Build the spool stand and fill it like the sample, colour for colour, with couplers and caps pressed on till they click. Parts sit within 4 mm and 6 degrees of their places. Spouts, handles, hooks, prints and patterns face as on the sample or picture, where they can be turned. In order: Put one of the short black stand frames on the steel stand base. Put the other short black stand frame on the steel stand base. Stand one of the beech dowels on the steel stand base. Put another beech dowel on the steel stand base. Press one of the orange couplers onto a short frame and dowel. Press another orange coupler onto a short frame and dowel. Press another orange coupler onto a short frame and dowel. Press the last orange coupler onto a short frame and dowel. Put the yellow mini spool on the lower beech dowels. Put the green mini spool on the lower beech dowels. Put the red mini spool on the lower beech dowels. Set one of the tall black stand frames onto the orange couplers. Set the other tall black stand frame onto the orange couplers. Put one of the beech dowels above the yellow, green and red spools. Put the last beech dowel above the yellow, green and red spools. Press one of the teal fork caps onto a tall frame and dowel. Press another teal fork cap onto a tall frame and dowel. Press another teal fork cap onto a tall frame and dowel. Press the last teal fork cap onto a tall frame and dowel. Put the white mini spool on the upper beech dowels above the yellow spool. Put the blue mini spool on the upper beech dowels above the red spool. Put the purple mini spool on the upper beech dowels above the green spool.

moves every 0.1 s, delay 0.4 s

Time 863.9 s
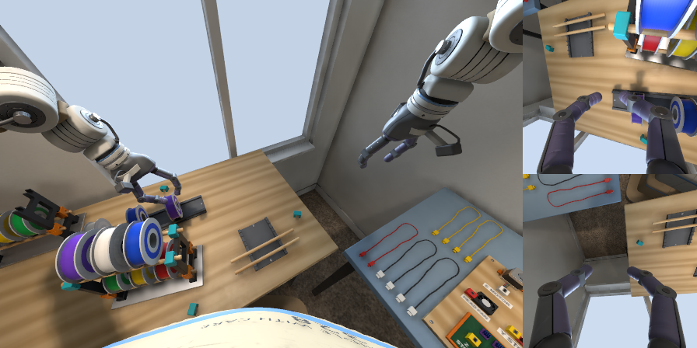C549 R573574330501599517403505475052t500466646i500534647e608495278 L445602323536593499412533465017t500520645i500486645e385522289

L550525479510529500500i500486505
L548527478510529499500
L545527478510530499500e549514513
L545529477511531500500
L543531478510532500500
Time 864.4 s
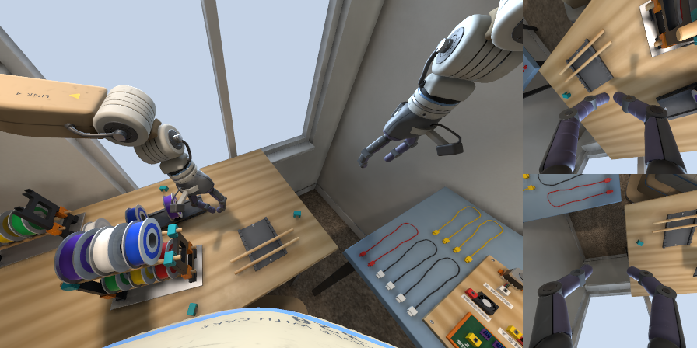C549 R573573330501599517403505475052t500466646i500534647e608495277 L473612317529596494406529517011t500516645i500488645e405523303

L538531480509530500500
L530530484507524500500
L519527489505516500500
L510521494503508500500
L503514497
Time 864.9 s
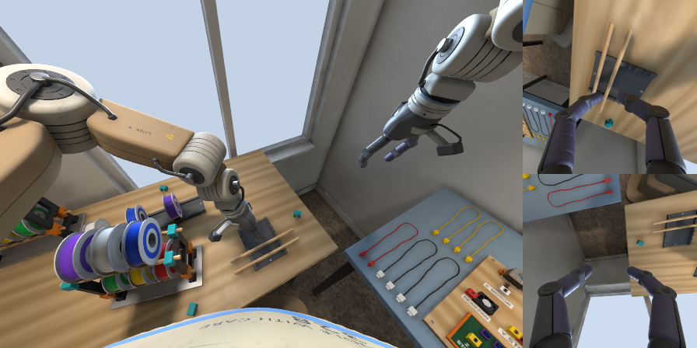C549 R573573330501599517403505475052t500466646i500534647e608495277 L498628305526597496433521571020t500518646i500482647e434532309

L500507499501500499500
hold
L499499499500500500500
hold
hold
